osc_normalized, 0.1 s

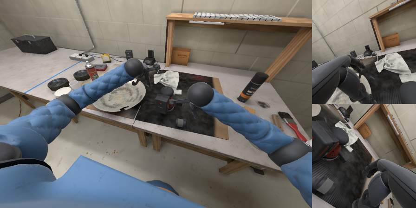R 498 -56 175, 8 -26 -96, 100 2 8, 75, tips 17 1 124, 28 93 124, 6 93 125, -13 40 67. L 613 242 216, 36 -11 -93, -82 -51 -26, 88, tips 17 6 124, 28 -99 125, 6 -99 125, -13 -40 66. Camera 118 26 562, 65 22 -73, 31 -95 0

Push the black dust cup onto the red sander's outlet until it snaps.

[-0.010, 0.074, -0.086, -0.111, 0.026, 0.026, -0.57, 0.000, 0.000, 0.000, 0.000, 0.000, 0.000, 0.000, 0.000, 0.000, 0.000, 0.000, 0.000, 0.000, 0.000, 0.000, 0.000, 0.000, 0.000, -0.84, 0.000, 0.000, 0.000, 0.000, 0.000, 0.000, 0.000, 0.000, 0.000, 0.000, 0.000, 0.000]
